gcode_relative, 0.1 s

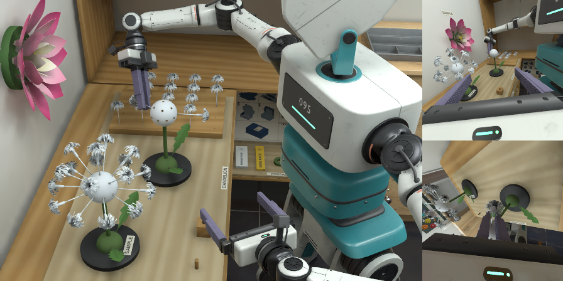R 378 -500 988, 13 67 -73, -78 -38 -49, 14. L 360 79 1064, -1 -98 -17, -100 1 0, 128. Base. Camera 781 881 1924, -33 -73 -60, -91 41 1

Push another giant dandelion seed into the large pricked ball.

G4 P0
